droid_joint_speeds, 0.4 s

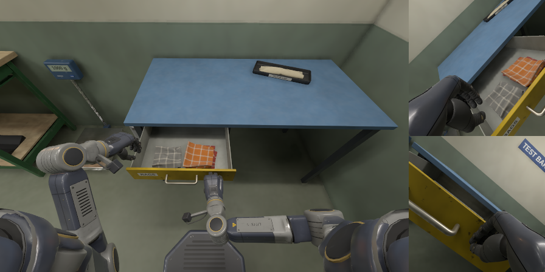R joints 51 28 -141 94 -54 -79 104, 377 -17 786, 53 3 -84, 84 5 53, 0, tips 15 42 124, 21 51 126, 5 50 125, -13 51 121, -28 53 109. L joints 77 15 -53 124 40 -92 -25, 412 262 962, 13 -5 -99, -93 34 -14, 14, tips 15 -33 124, 21 -61 125, 4 -61 125, -12 -62 122, -27 -64 109. Torso joints 608. Base. Head 0 52. Camera 107 1 1462, 61 0 -79, 0 -100 0

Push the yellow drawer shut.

[-0.07, -0.04, 0.24, -0.16, -0.07, 0.15, 0.01, 1.00, 0.000, 0.000, 0.000, 0.000, 0.000, 0.000, 0.000, 0.000, 0.000, 0.000, 0.000, 0.000, 0.000, 0.000, 0.000, -0.01, 0.01, 0.00, -0.01, 0.00, 0.00, 0.00, 0.86, 0.000, 0.000, 0.000, 0.000, 0.000, 0.000, 0.000, 0.000, 0.000, 0.000, 0.000, 0.000, 0.000, 0.000, 0.000, 0.000, 0.000, 0.000, 0.000, 0.00, 0.00]
